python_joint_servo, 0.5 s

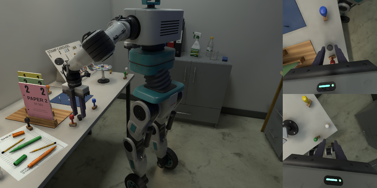R joints 97 46 -111 115 -92 73 -95, 405 -190 889, 0 0 -100, -28 -96 0, 36. L joints 93 128 -129 132 62 -65 -60, 137 465 796, 0 0 -100, -94 -34 0, 42. Torso joints 388. Base. Camera -627 837 1313, 60 -67 -44, -74 -68 2
right.servo_j([1.695, 0.798, -1.938, 2.001, -1.611, 1.277, -1.665])
right.gripper.move(0.036)
left.servo_j([1.621, 2.239, -2.248, 2.295, 1.091, -1.132, -1.047])
left.gripper.move(0.042)
torso.move(0.388)
base.move(0.000, 0.000, 0.000)

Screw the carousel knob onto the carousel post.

right.servo_j([1.698, 0.799, -1.937, 2.002, -1.607, 1.280, -1.666])
left.servo_j([1.632, 2.206, -2.312, 2.262, 1.058, -1.085, -1.023])
left.gripper.move(0.018)
torso.move(0.386)
